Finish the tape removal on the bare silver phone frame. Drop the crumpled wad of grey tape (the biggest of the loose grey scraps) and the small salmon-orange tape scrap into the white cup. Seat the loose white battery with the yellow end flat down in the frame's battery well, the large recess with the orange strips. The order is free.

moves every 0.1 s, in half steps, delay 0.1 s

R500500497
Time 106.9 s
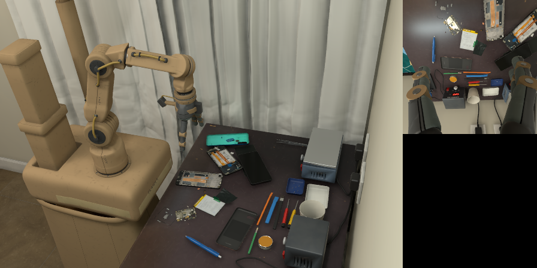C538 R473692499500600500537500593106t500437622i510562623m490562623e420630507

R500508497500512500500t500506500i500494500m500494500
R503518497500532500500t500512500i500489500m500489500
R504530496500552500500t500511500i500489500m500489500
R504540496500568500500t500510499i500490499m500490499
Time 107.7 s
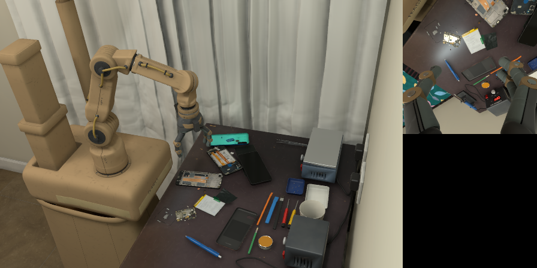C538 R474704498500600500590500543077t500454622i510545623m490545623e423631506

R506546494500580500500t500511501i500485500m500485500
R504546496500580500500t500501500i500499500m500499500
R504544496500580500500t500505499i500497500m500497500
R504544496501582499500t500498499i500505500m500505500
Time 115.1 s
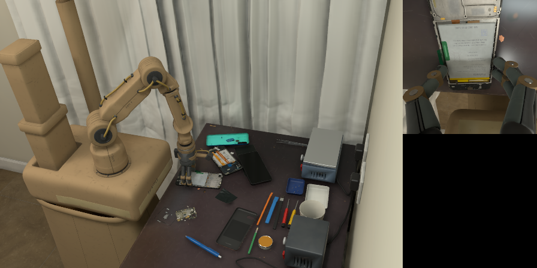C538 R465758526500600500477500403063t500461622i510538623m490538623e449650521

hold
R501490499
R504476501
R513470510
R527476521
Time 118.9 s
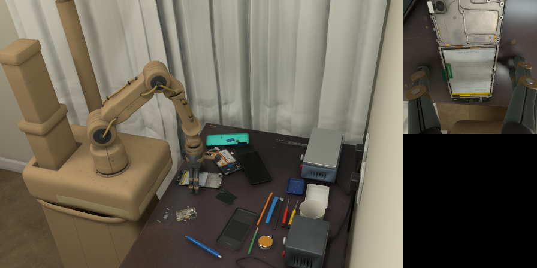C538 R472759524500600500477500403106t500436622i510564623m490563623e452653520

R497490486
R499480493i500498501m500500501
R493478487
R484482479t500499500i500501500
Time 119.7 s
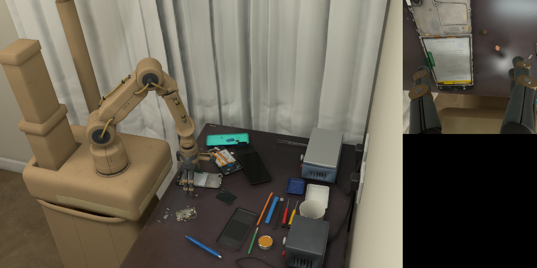C538 R468754517500600500477500403106t500436622i510563623m490562624e448647515

hold
hold
R500500497500502500500t500503500i500497500m500498500
R501500496t500509500i500491500m500492500
R503500494500504500500t500512500i500488500m500489500
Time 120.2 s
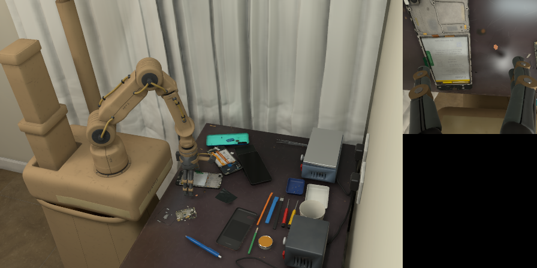C538 R468754517500600500476500403106t500437623i510562624m490562623e448647514

R500500494t500510499i500490499m500489499
R500500494500504500500t500508499i500490499m500490499
R500500494t500507499i500490497m500489497
R500502494500504500500t500506500i500488493m500488492
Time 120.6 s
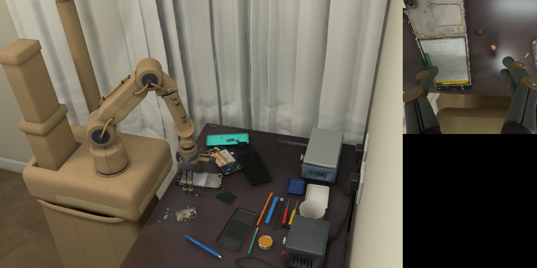C538 R468754516500600500474500404084t500450622i510549623m490548623e448647514

R500502494t500506498i500487488m500487487
R503500494500502500500t500507496i500488489m500488489
R501500496500504500500t500508493i500489492m500489493
R500500494t500509490i500490496m500490497
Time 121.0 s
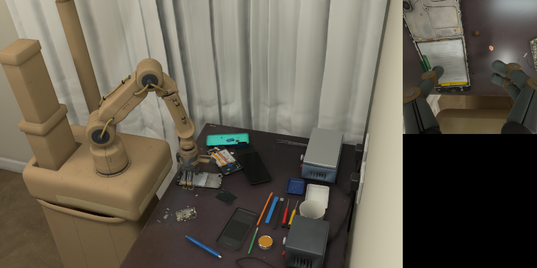C538 R468754515500600500472500404060t500458621i510532613m490531612e449647513

R500500494500504500500t500511490i500491499m500490499
R500500494t500509493i500488500m500488500
R500500494500502500500t500507496i500493500m500495500
R501500496500504500500t500505499i500495500m500495500
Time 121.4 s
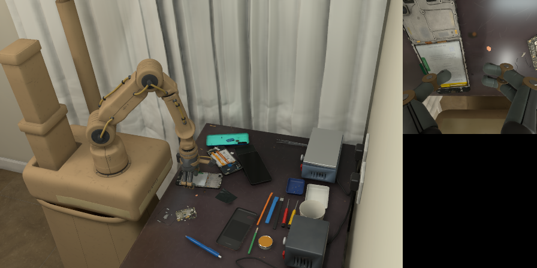C538 R468754515500600500469500405036t500470610i510521609m490520609e449647513

R501500496t500505500i500496500m500497500
R500502494500502500500t500508500m500497500
R500502494500504500500
R500500494t500506500
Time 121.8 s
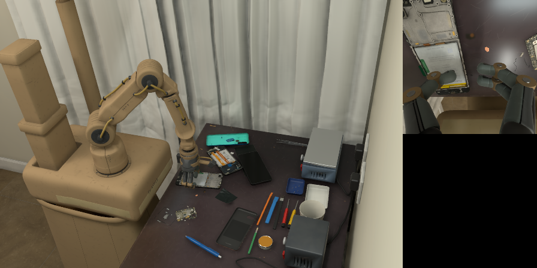C538 R468754514500600500467500406024t500477609i510515610m490515609e449648512

R500500494501504501500t500505500
R500500494t500504500
R503500494500504500500t500501499i500499499m500498499
R503500494t500502498i500497498m500496498
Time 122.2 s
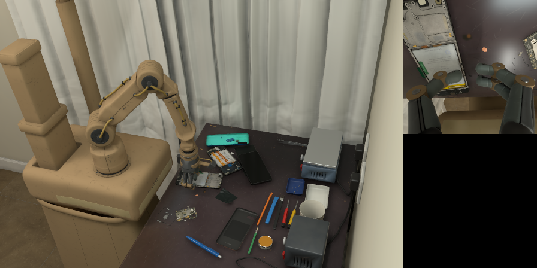C538 R468754513500600500464500407016t500484609i510514609m490514609e449648511

R500500494500502500500t500501500i500500499m500500499
R500500494500504500500i500501501m500501501
Rm500502501
R501500496500504500500i500501501
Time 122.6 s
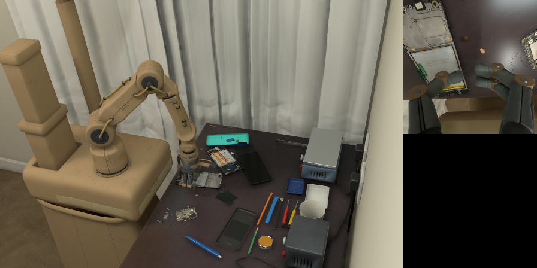C538 R468754512500600500462500408013t500485608i510513608m490513608e449648511

R501502490500506500500
R504510476500520500500
R505520463500532500500
R504528473500524500500
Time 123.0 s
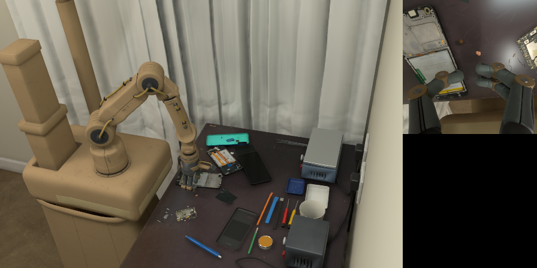C538 R469755510500600500454500411014t500485608i510514609m490514609e450649509

R501532490
R500520497
R499506499
hold
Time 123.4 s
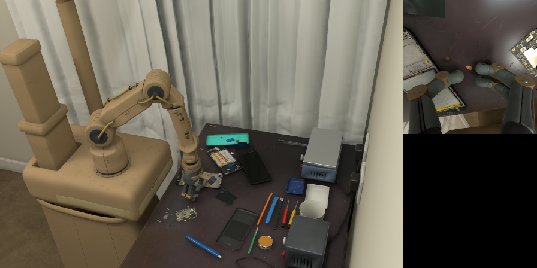C538 R469761507500600500445500416014t500485608i510514609m490514609e453653507

hold
R501502499
R500506500
R499510499
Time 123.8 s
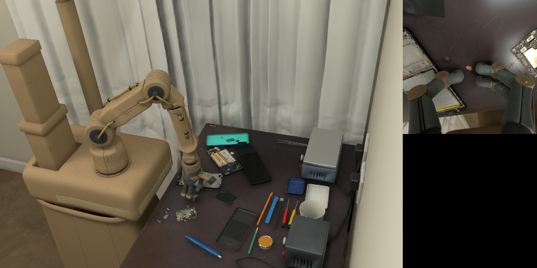C538 R469761507500600500445500416014t500485608i510514609m490514609e454654507

R499510499
hold
hold
Rt500503500i500497500m500498500
Rt500505500i500495500m500495500
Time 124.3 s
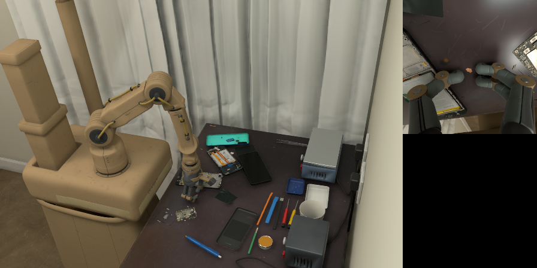C538 R469763507500600500445500416014t500485608i510514609m490514609e454655507

hold
Rt500504501i500496501m500496501
Ri500496501m500496501
Rt500503501i500496501m500496501
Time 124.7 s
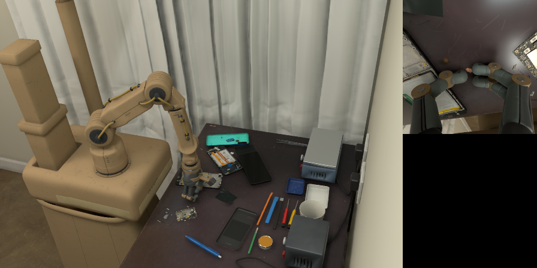C538 R469763507500600500445500416005t500490608i510509609m490509609e454655507

R501504499t500503500i500495500m500495500
Rt500499500i500499500m500499500
Rt500500499i500499499m500501500
R501500499
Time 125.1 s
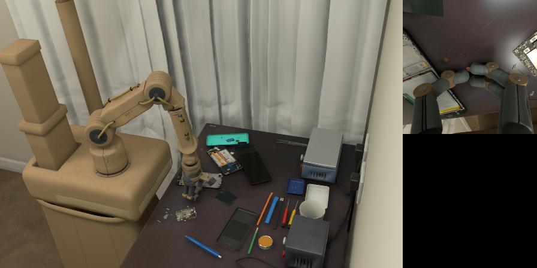C538 R469762507500600500445500416000t500492608i510507609m490505609e454655507

R501494499t500501500i500498500m500501500
R500486497m500499500
R500478497
R499470499
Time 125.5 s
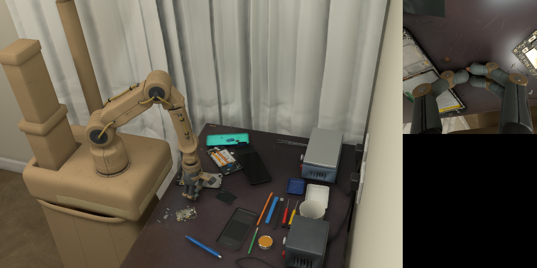C538 R469761507500600500445500416001t500491608i510507609m490506609e453653507

R500466500i500498499
R501478499
hold
R500500497
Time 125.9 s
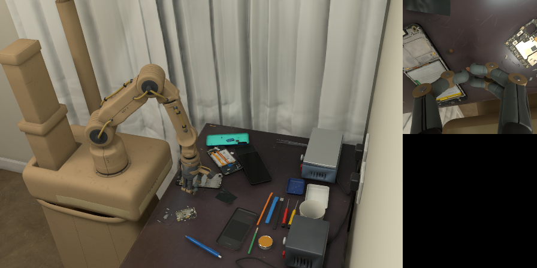C538 R469755507500600500445500416000t500491608i510507610m490505609e450649507

hold
R503496497501500499500
R518480490500498494500
R535462479499496490500
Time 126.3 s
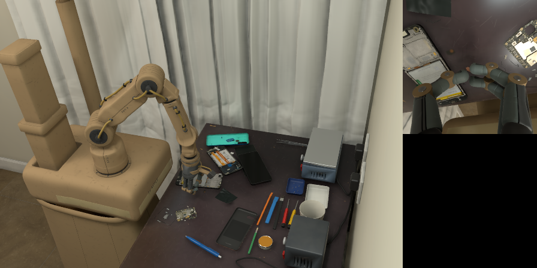C538 R470754506501600500446501416000t500491608i510507610m490505609e450648507

R552448470498494484500
R566444464497492480500
R577452458494490472500
R585464454490488462500
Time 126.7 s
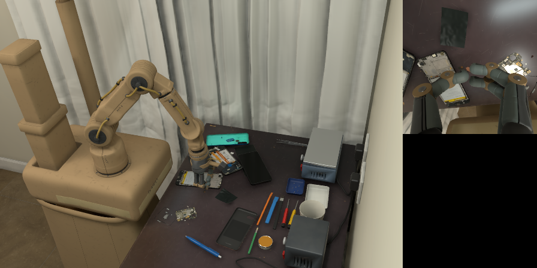C538 R483743500514599499450506413000t500491608i510507610m490505609e445644504

R590472451486488458500
R592478450484490456500
R593480448481490456500
R593482448480490455500
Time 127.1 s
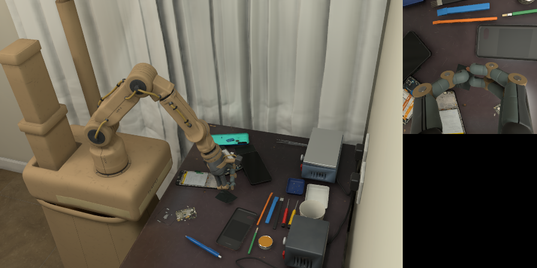C538 R503737489543590491461510409000t500491608i510507610m490505609e445644501

R593482448478490456500
R593482448478492456500
R592486450477494458500
R589490456477494461500
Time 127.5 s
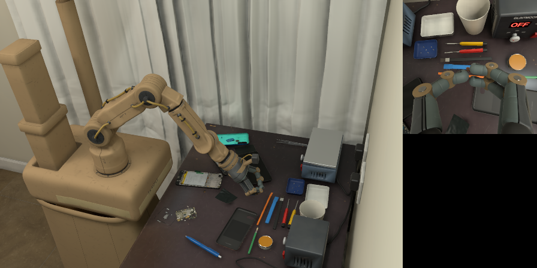C538 R524732478570570482470506405000t500491608i510507610m490505609e450651498

R585500463481496465500
R579510468487498470500
R571516474490500476500
R563520478493500479500
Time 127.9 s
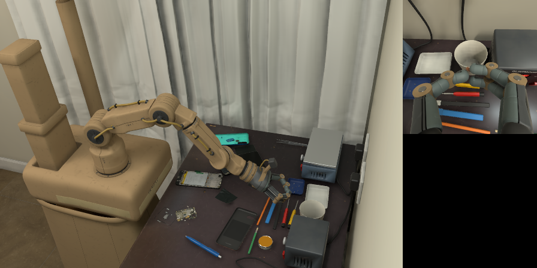C538 R543732471584549477473500404000t500491608i510507610m490505609e458665494

R556522483496500482500
R547520487497500486500
R525512494
R507506499
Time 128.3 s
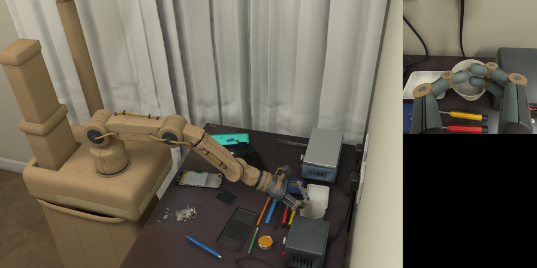C538 R554736467589538475473500404000t500491608i510507610m490505609e461683493

R500502500499500499500
hold
hold
hold
hold
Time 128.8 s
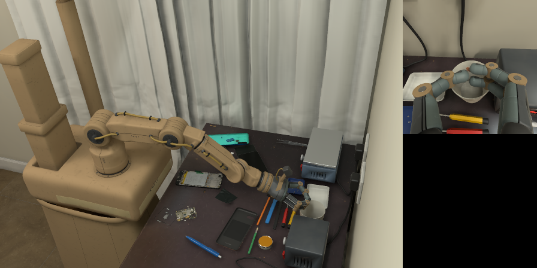C538 R555736467589538475473500404000t500491608i510507610m490505609e462685493

Ri500499499
Rt500499500i500499500
Ri500501500m500501500
Rt500498500i500502500m500502500
Rt500495500i500506500m500506500
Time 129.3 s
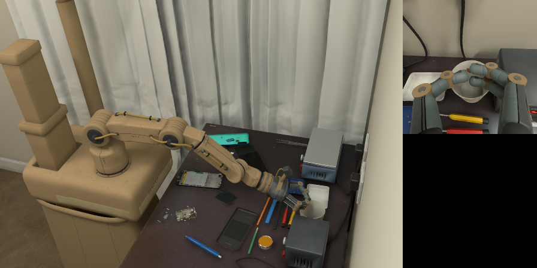C538 R555736467589538475473500404001t500491608i510507610m490505609e462685493

Rt500490501i500511500m500512501
Rt500490500i500511500m500513501
Rm500509500
hold
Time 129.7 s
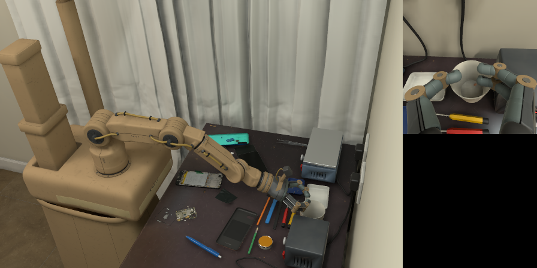C538 R555736467589538475473500404021t500481609i510517610m490516610e462685493

hold
Rm500501500
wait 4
R499498499
R487492502501500501500
R468482507503500508500
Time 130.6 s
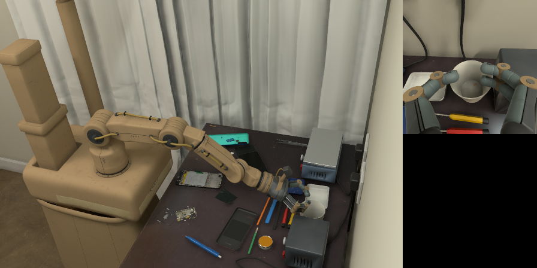C538 R555736467589538475473500404026t500479608i510519610m490519609e462685493

R445472513504500516500
R427466517504498518500
R415468518500496525500
R410478518493492533500
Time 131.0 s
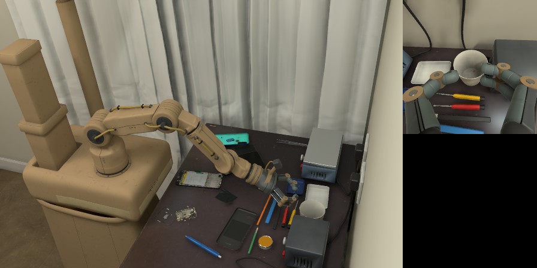C538 R544731470585546476474499404026t500479608i510519610m490519609e458667494

R405494516486486537500
R403508513479478541500
R401518512478472545500
R402520511478470545500
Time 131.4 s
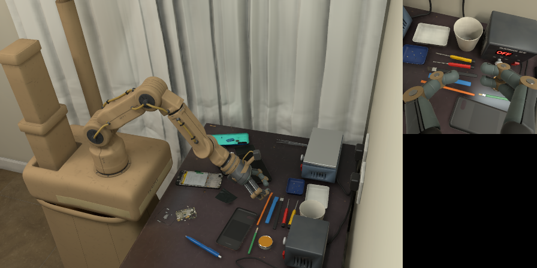C538 R523729474573565479486484402026t500479608i510519610m490519609e450651496

R402520511481468543500
R401522512480466540500
R400522511480464537500
R401522509483462534500
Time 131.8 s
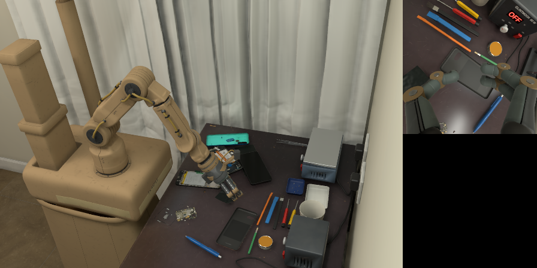C538 R501734477555582482516468407026t500479608i510519610m490519609e442643497

R401522509486462531500
R402522511486460531500
R402524511489460531500
R404526509493462533500
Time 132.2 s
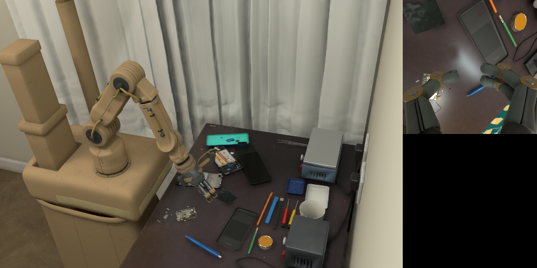C538 R479739480540591485550465421026t500479608i510519610m490519609e436639497

R411530508496464535500
R419538508503468537500
R429546506507472535500
R438550503510478530500
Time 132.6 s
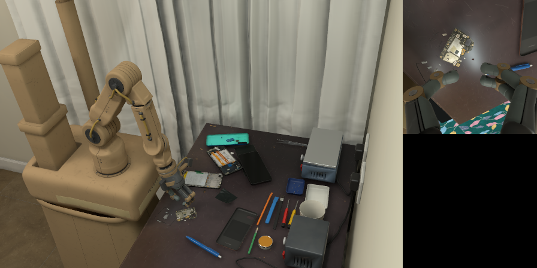C538 R459746483520598491576479439026t500479608i510519610m490519609e435639494

R449548503510484524500
R459540502507488518500
R473528502506492511500
R489512500
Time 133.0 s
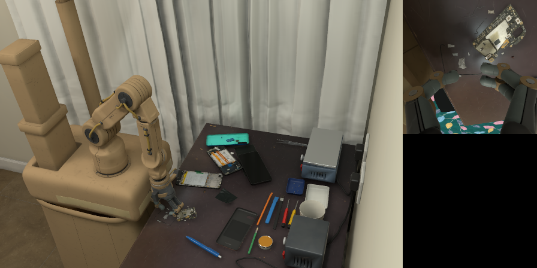C538 R447756484502600499586497449026t500479608i510519610m490519609e441646487

hold
hold
R500510500
R500520503
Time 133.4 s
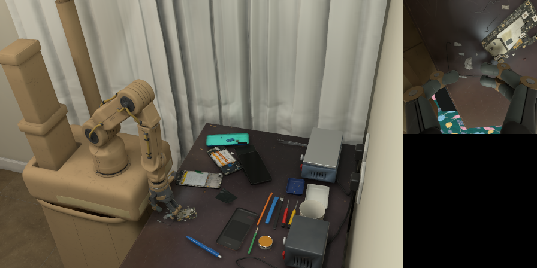C538 R445757484501600500587500450026t500479608i510519610m490519609e442647486

R501522501
R500516500
R499508499
hold
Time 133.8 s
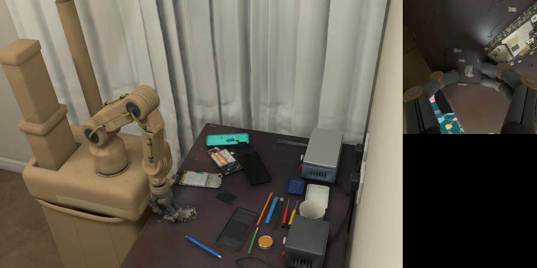C538 R445762485500600500587500450026t500479608i510519610m490519609e445652485

hold
Rt500504500i500497500m500497500
Rt500506500i500495500m500495500
Ri500494500m500495500
Rt500504500i500494500m500495500
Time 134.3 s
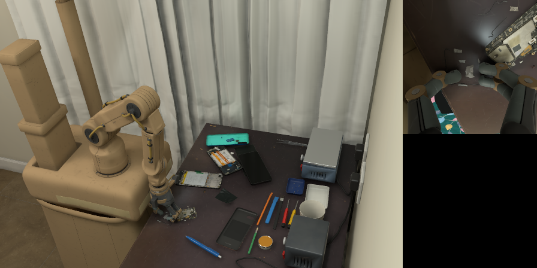C538 R445762485501600500587500450019t500483608i510516610m490516609e445652484

Ri500494500m500495500
Rt500502500i500494500m500495500
Rt500503500i500494500m500495500
Rt500504500i500494500m500495500
